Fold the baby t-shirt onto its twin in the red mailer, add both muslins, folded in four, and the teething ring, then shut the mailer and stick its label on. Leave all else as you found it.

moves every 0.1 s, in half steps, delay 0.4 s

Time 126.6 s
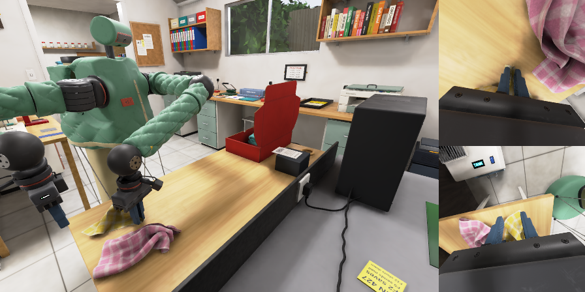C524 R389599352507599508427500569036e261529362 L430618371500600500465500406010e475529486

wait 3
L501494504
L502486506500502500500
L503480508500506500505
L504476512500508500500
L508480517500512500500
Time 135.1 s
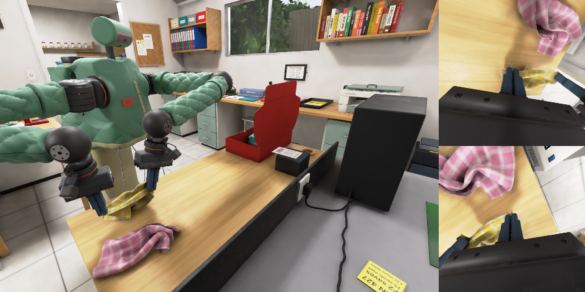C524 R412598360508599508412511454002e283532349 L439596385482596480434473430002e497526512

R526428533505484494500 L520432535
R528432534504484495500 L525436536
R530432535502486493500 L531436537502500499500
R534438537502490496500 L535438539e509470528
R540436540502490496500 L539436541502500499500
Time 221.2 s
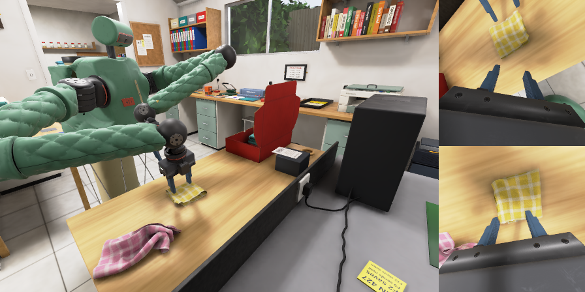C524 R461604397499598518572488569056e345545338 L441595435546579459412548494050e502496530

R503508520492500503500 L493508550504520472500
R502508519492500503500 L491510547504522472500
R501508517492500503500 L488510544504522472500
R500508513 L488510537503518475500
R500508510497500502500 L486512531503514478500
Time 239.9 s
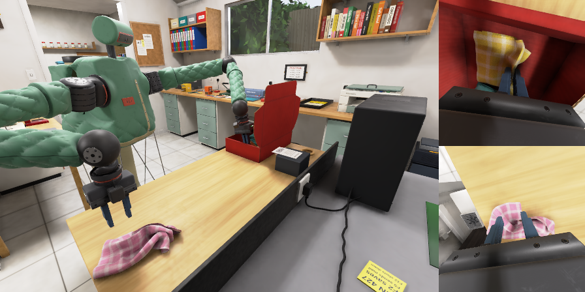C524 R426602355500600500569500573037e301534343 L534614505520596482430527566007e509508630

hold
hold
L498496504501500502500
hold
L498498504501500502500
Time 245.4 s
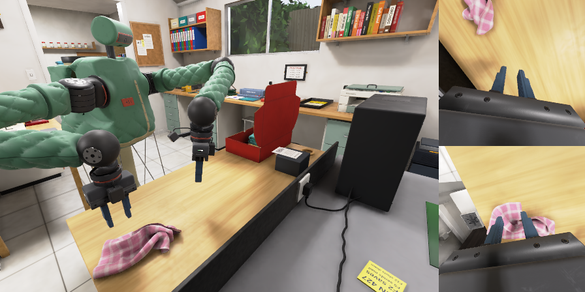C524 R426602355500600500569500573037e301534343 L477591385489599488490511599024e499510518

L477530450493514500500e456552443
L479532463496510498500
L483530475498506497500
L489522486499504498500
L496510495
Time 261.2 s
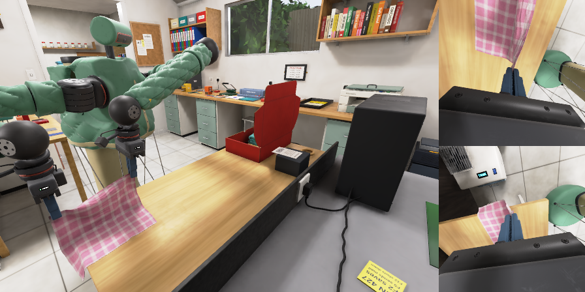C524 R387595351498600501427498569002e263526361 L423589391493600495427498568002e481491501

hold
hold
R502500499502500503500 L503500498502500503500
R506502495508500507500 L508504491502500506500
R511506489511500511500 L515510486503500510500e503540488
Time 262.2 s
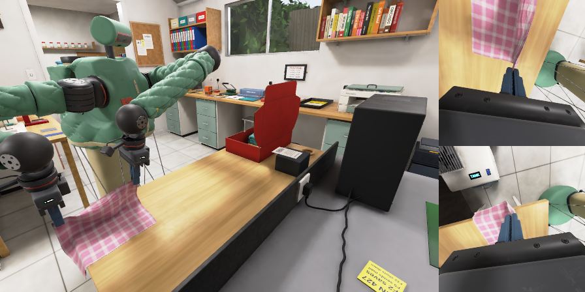C524 R389600350491599509428487568002e268526357 L425594389485599499428490568002e483499500

R513512487513500513500 L517518482504500512500
R512514486511500514500 L518520481504498512500
R513514487513500513500 L518520481501498512500e490552480
R513512487513500513500 L518520484501498512500e487550477
R513512487513500513500 L516520485503498510500e485548477
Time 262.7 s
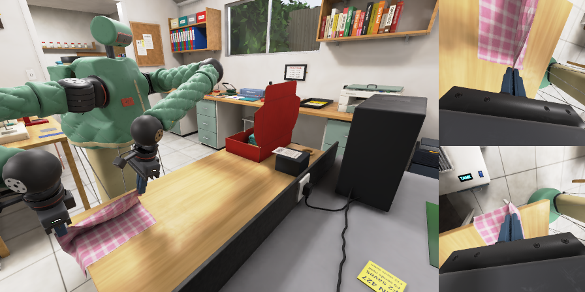C524 R392603345478595521430469565002e280529351 L431599383473596502429478567002e485512499

R511512489510500513500 L516518485503498510500
R510512490507500510500 L515518486503498508500
R511512491507500510500 L513518487502498506500
R510510490509500508500 L511518489502500506500
R511510491509500508500 L514518489500500507500
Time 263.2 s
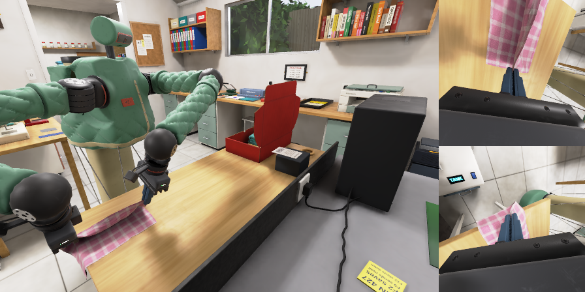C524 R396608341467589532435454561002e291532346 L436605378463593505431469565002e485522496

R510510490507500510500 L513518490500498507500
R510510493507500510500 L511518491502498506500
R506508495506500508500 L508514494502498506500
R503504498504500505500 L505508496
L503500500501500502500
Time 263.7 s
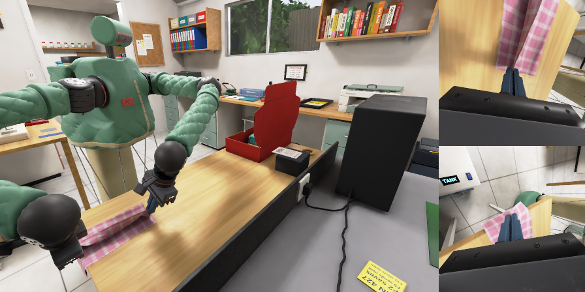C524 R399612338459583539440444557002e300535343 L440611374456590506433463564002e483531493

hold
R500496503500500500500
L497498502
hold
hold
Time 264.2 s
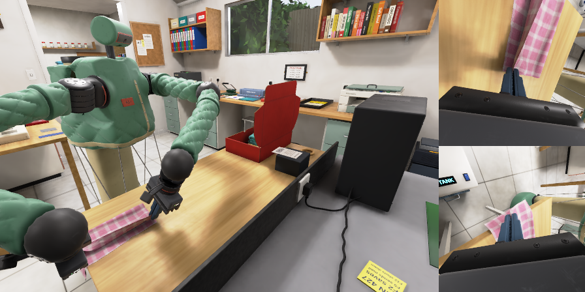C524 R400614337455579542443439554002e305537342 L442614372453588507433459563002e481536492

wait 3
R498496501500500500522
hold
hold
R501496502499500498500
R501496502498500497500
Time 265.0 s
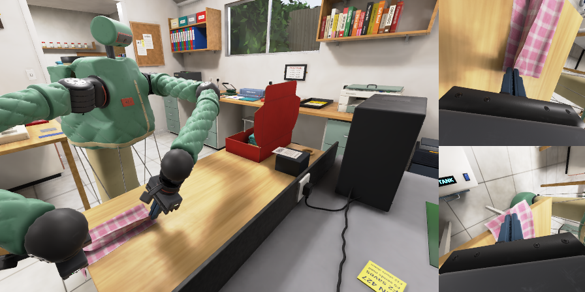C524 R401614337455579542443439554002e305537342 L441614372453588507433459563002e481537492

R503496500496500495500
R505498496492500493500
R511500494490500490500
R514500492490500490500
R516498491490500490500
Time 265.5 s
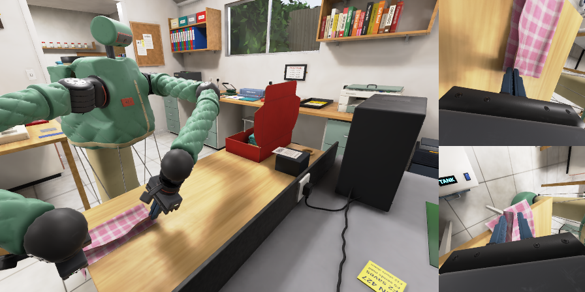C524 R401614336456580541442440555024e305537342 L441614372453588507434459563002e481537492

R517496489490500487500
R517494489490500487500
R516492488489500489500
R516490488489500489500
R516490488490500490500
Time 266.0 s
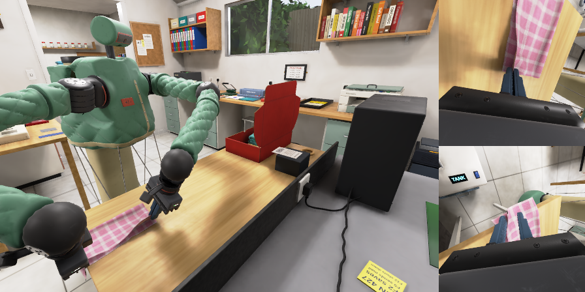C524 R404615334462586535438448559024e304537342 L441614372453588507433459563002e481537492

R512490493492500493500
R508494497
hold
hold
hold
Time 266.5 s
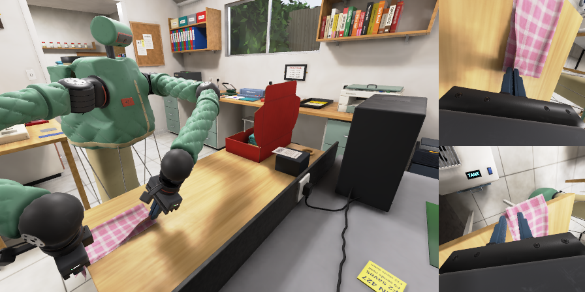C524 R408613330471592527433461563024e302536342 L441614372453588507433459563002e481537492

R498494504500500500532 L497498502500500500512
hold
R498496501502502499500
R500496500 L500496503
R500496500499502498500
R498496501499502498500 L500496503
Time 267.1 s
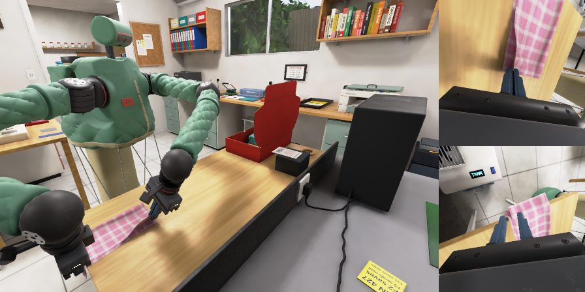C524 R409613330473593525433463564024e303536342 L441614372453588507434459563002e481537492

hold
R498494501500502497500 L500496503
R500494500
R499494498499502498500 L501496502
R497496500500504500500
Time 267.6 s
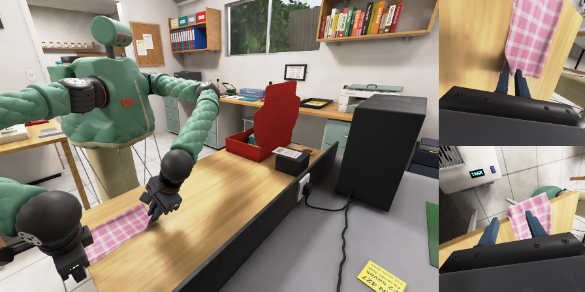C524 R409613329474593526433463565056e302536343 L441614372453588508434459563014e481537492

R497496500
R497494500499504498500
R498494501499504498500
R497494500500506497500 L500496500
R497494500500506497500
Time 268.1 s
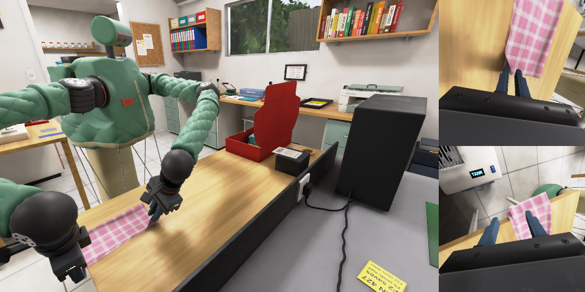C524 R409613329476593527434464566056e301535343 L442614372453588508434459563014e481537492

R495492496499506498500 L501498502
R496492498499506498500 L501498502
R495492496499506498500 L503496500e482508483
R494490495499506498500 L502496499
R492490493499506498500 L503496500
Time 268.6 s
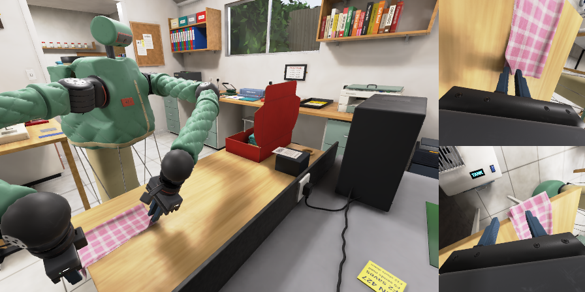C524 R408612328479594528437465569056e299535343 L442614371453588508434459563014e480537491

R494490495500508497500 L503496500
R491488494502512496500 L504494499499500498500
R488486494502518493500 L503494498495500496500
R484484492503526490500 L506488495494500495500
R480482490504528489500 L508482494495500494500
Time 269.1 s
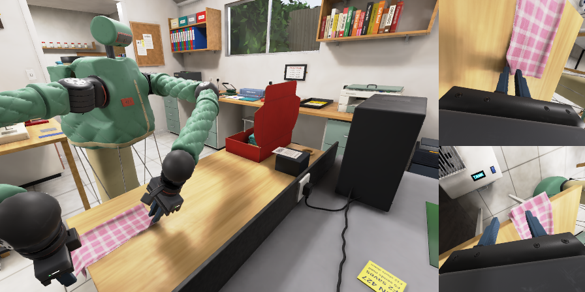C524 R407611326481594528440466573056e297534344 L443614371453588508434459563014e480536491

R480482490504524492500 L508480494495500494500
R485486494502518493500 L505486496
R493492498502510496500 L506492501
L501496502499500498500
R500496503
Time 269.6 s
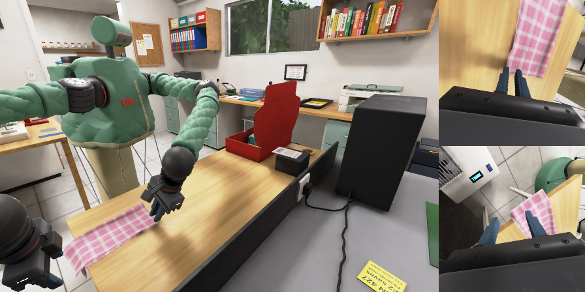C524 R404608324494594533453468582056e290532346 L444612369456590504432464564014e480535491

hold
hold
hold
L500496503
L501494504
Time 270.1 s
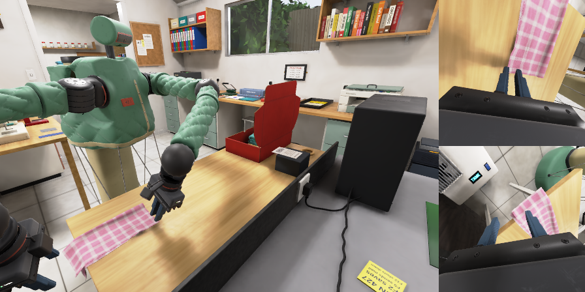C524 R402607323498594535458468585056e286530348 L445611368458591503432466565014e480533491

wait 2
R497494502
hold
R497494502502504499500 L497496502498500501532
R496494501504510499500 L495492504497500500500
R492494499508518497500 L495488506495500496500
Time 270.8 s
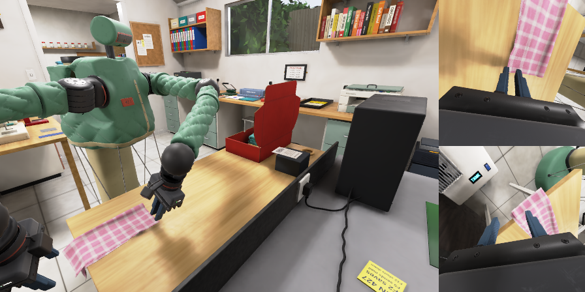C524 R402607323498594535458468585056e286530348 L445611368458591503432466565014e480533491

R487492500511524494500 L490484507494500495500e496488495
R484492499514530495500e484502505 L487484510492500493500
R483492501514532495500e482506506 L487484510492500493500
R484494499514530495500 L489488509492500493500
R486494501515530493500 L490486507492500493500
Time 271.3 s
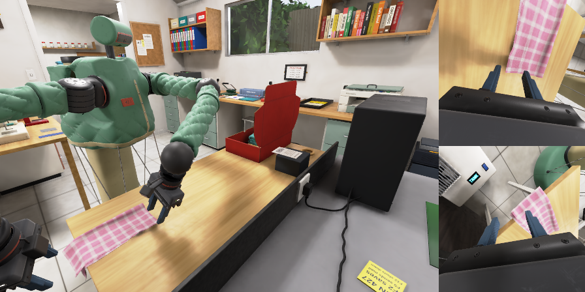C524 R401606322502593538463465586056e284530349 L445610369458591501431468565046e482532492

R485496504515530493500 L487490510492500493500
R486496505514530495500 L487492510492498493500
R486496505516530495500 L486494511492500493500
R488496507519528495500 L486494511492500493500
R488498507522526496500 L484498512492500493500
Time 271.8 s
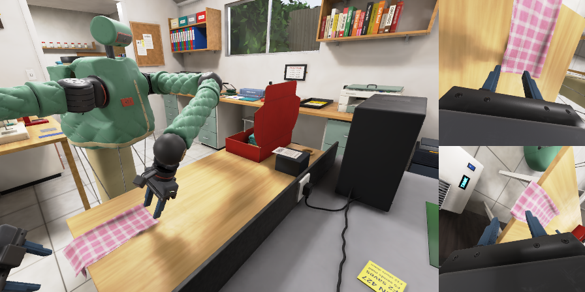C524 R397605322518587547486455588056e277529352 L442607370464593495430476567046e484526495

R486500508523524497500 L484500512494500492500
R487504510525522496500 L481502512494500492500e492490493
R487504510525522496500 L480502513492500493500e494488495
R484506509526522498500 L481504515492500493500
R484508512526522498500 L481504515494500492500
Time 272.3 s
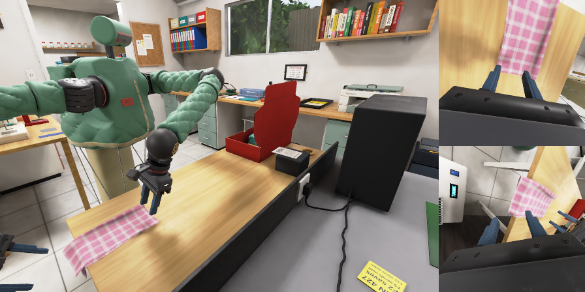C524 R394605323534578553506442581056e270527356 L438606372470595489428485568046e486521498

R487508513526522498500 L483506513494500492500
R487508513526522498500 L484508509492500493500
R488510514524520499500 L489512506494500495500
R488512517522516499500 L491518504
R489514519519514498500 L495522504
